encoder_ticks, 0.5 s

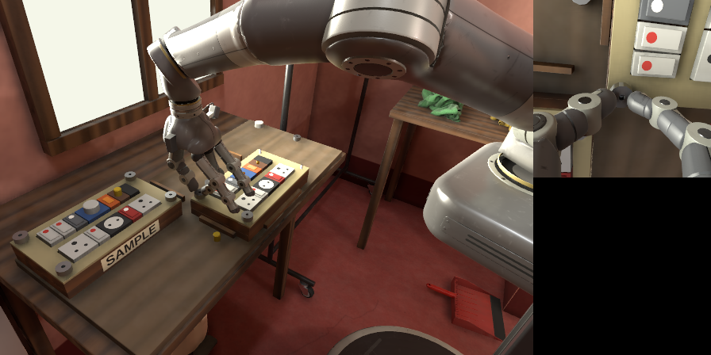R joints -73 67 -64 87 35 82 134, 561 328 97, -4 -8 -100, -93 -35 7, 9, tips 0 -18 174, 30 109 169, 0 15 176, -30 109 169. Torso joints 768. Camera 4 662 566, 59 -57 -57, -66 -75 7
1220,2812,1322,3036,2445,2985,3576,9,0,-18,174,30,109,169,0,15,176,-30,109,169,768

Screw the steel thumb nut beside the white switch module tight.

1246,2737,1424,3041,2339,2883,3150,30,0,-29,176,30,124,157,0,25,178,-30,125,157,768
